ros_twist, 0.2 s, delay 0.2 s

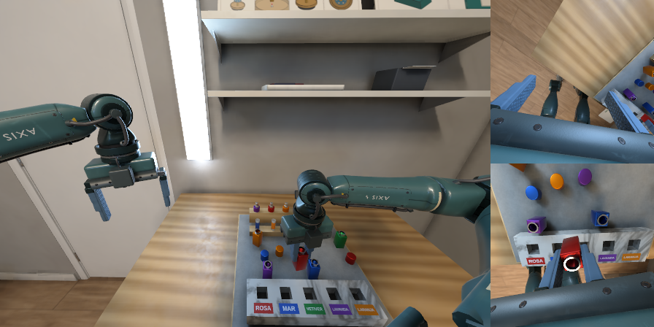R 329 -295 151, 0 -1 -100, -25 -97 1, 27. L 492 62 305, 0 0 -100, 0 -100 0, 110. Base. Camera 114 -38 546, 84 -37 -40, -41 -91 0

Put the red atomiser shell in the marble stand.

right_twist: {linear: {x: 0.022, y: 0.184, z: -0.096}, angular: {x: 0.03, y: 0.03, z: -0.29}}
right_gripper: {position: 0.022}
left_twist: {linear: {x: 0.000, y: 0.000, z: 0.000}, angular: {x: 0.00, y: 0.00, z: 0.00}}
left_gripper: {position: 0.110}
cmd_vel: {linear: {x: 0.000, y: 0.000}, angular: {z: 0.00}}
